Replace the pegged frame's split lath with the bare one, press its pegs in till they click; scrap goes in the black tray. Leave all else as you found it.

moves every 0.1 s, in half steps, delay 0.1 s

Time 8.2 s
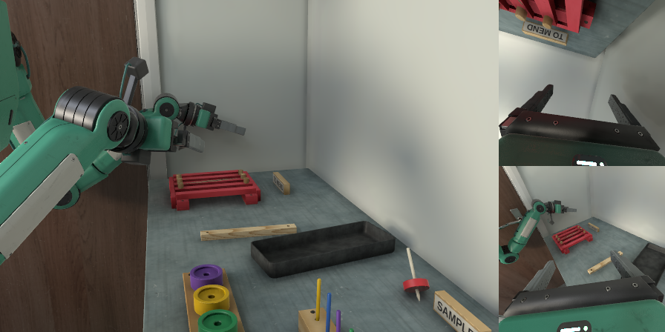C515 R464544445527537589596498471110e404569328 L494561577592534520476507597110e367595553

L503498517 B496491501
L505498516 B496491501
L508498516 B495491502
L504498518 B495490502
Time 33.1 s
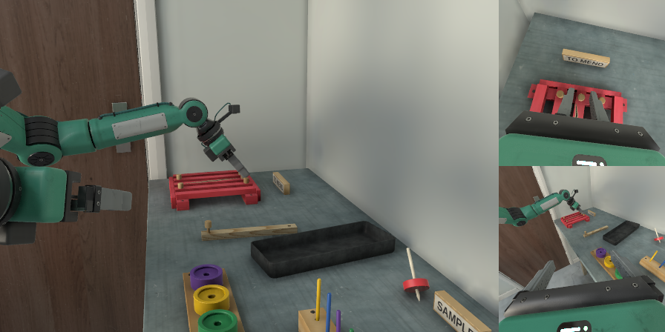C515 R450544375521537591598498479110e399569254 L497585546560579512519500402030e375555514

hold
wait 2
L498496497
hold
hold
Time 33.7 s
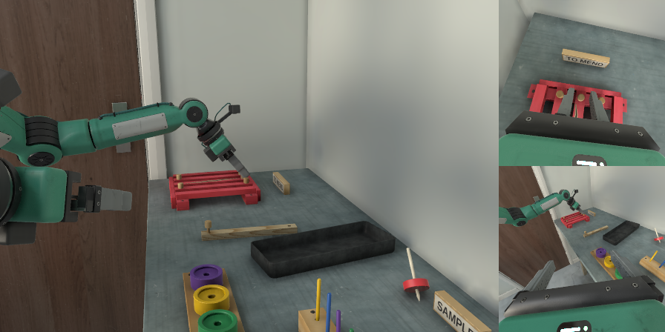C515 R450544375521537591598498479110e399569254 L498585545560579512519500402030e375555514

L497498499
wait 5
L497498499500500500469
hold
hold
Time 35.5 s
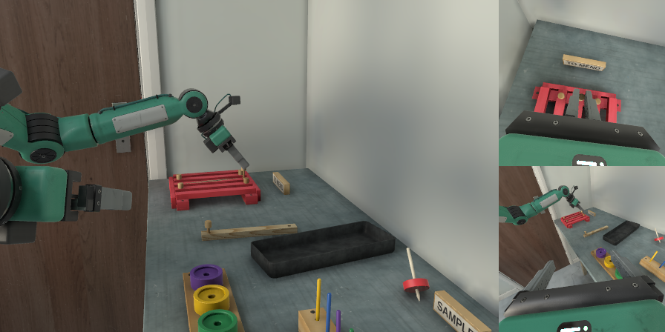C515 R450544375521537591598498479110e399569254 L497576545560579512519500402011e375552516

L517460459
L526476429
L530486408
L532490400500502500500
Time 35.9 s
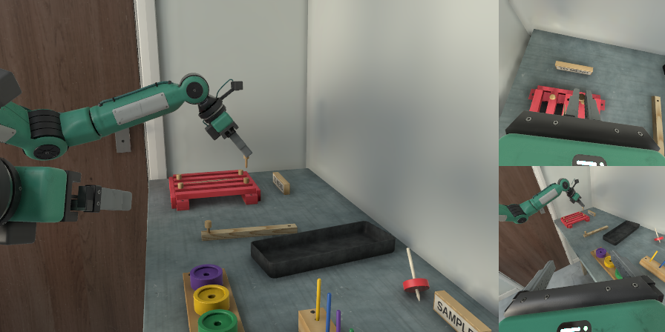C515 R450544375521537591598498479110e399569254 L501569534560579512519500402011e380552513

L532496397500504500500e533508470
L534498396e535506466
L533498399499504498500
L532498400
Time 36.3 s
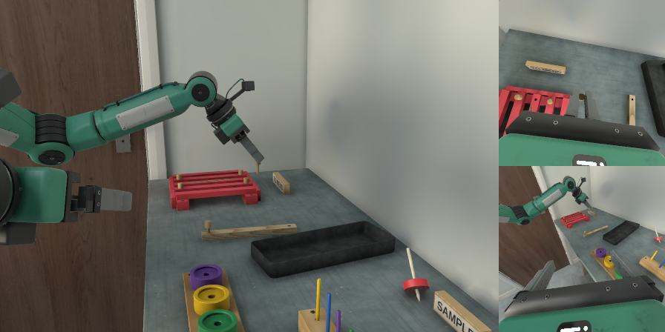C515 R450544375521537591598498479110e399569254 L510568509561579510517500401011e387553506

L530498401500502500500
L532500400500502500500
L533504402500502500500
L531512403500502500500
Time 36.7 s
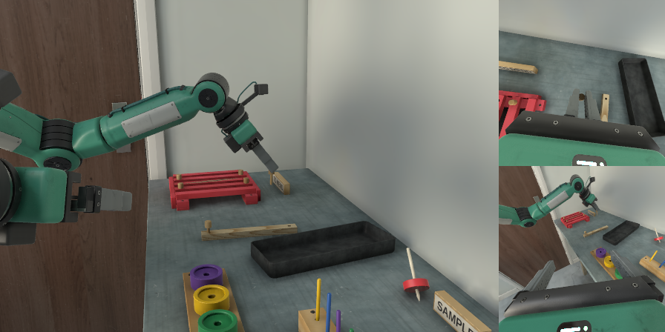C515 R450544375521537591598498479110e399569254 L516569491561579510516500401011e396555496

L526526417
L518546442
L509552466
L501540487
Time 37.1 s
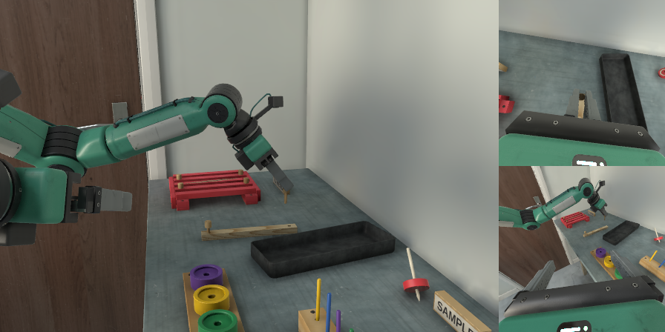C515 R450544375521537591598498479110e399569254 L521576475561579509515500401011e400558488

L496526498
L497514502
L498504501
L498500501
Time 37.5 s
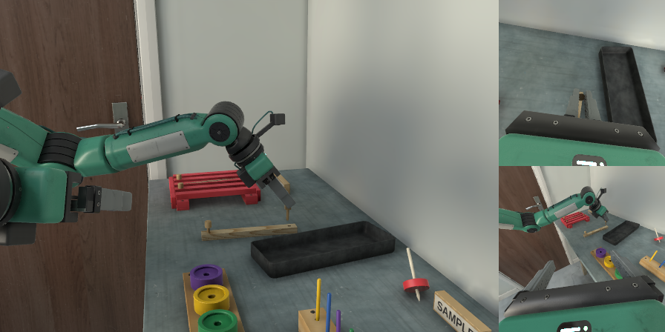C515 R450544375521537591598498479110e399569254 L521581474561579509515500401011e399560487

hold
hold
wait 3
L497498502
hold
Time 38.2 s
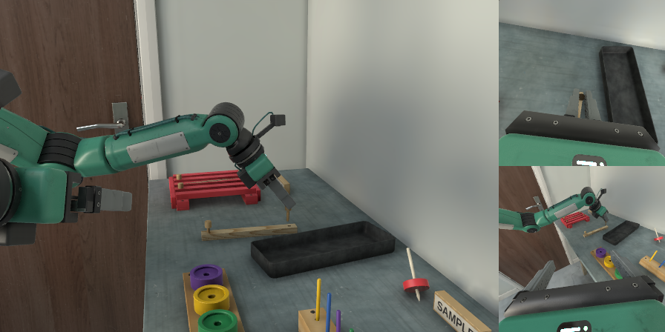C515 R450544375521537591598498479110e399569254 L521582474561579509515500401011e399560487

hold
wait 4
L498506501497500499500
L499514503493500497500
L503516505
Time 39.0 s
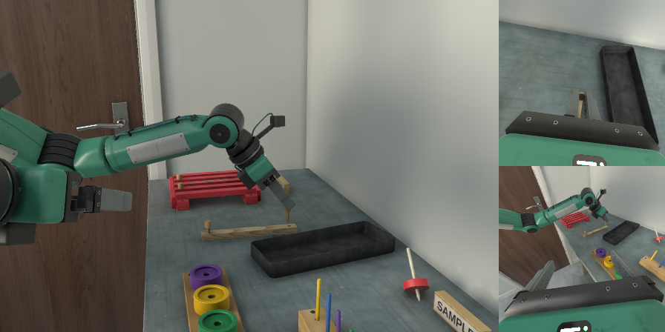C515 R450544375521537591598498479110e399569254 L522583474561579507515498401011e398561487

L508512505
L506508501
L497508499
L494510501
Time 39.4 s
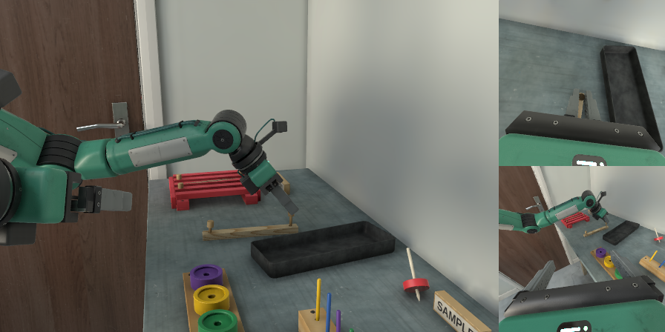C515 R450544375521537591598498479110e399569254 L523586475562578507515497401011e398561486

L494510501
L496506500
hold
hold
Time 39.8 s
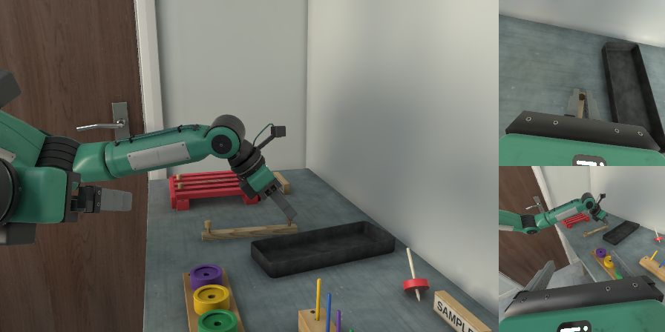C515 R450544375521537591598498479110e399569254 L522588475562578507515497401011e398562486

L498498501500500500519
hold
hold
hold
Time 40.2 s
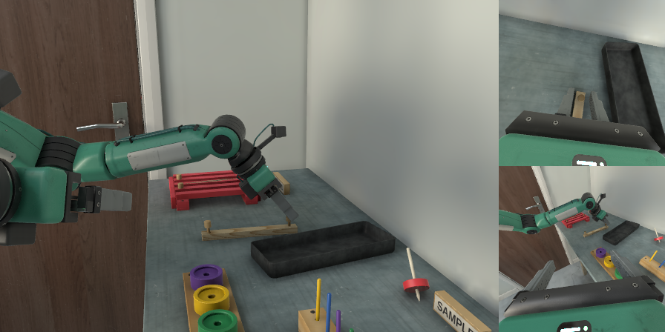C515 R450544375521537591598498479110e399569254 L522588475561579507515497401030e398562486

L496494500
L497480502e504490507
L496464505e506484513
L488444515
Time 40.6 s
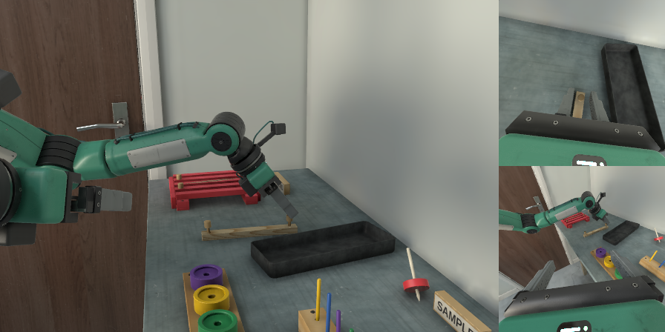C515 R450544375521537591598498479110e399569254 L522584475562578507515497401030e398560487

L475436532
L457446560
L441468579
L434486591502498499500
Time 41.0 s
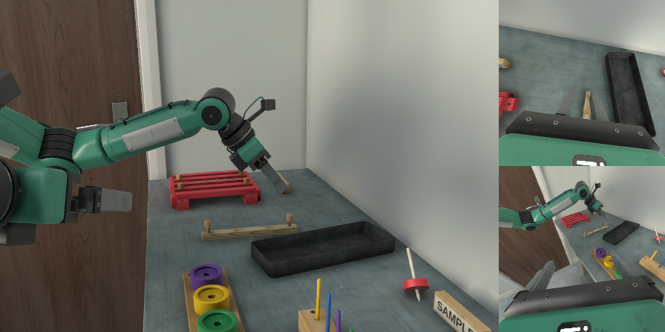C515 R450544375521537591598498479110e399569254 L514574486562578507515497401030e392559497

L434496594
L434500591503498501500
L434498591
L434498591503498501500
